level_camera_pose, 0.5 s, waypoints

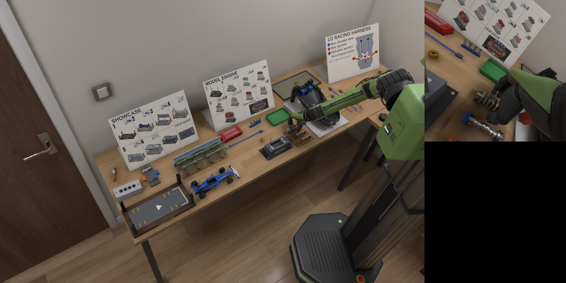R 465 1412 1278, 0 100 -2, -52 1 85, 44, tips 15 17 124, 24 76 125, 6 76 125, -10 40 66. Base. Camera 1447, 0 77 64, 100 0 0
R616853570500600498448501585044t500500500i500500500m500500500r500500500 B500500500

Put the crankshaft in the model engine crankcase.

R616853570500600498448502585029t500507500i500491500m500493500
